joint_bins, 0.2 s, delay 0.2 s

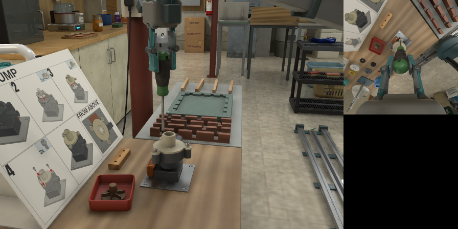R joints -23 106 222 222 0 -106 -112, 848 346 263, 0 0 -100, -70 -72 0, 32. Torso joints 514. Base. Camera 678 1035 407, 20 -92 -35, -98 -21 0

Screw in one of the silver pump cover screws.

128 128 128 128 128 128 189 1 128 128 128 128
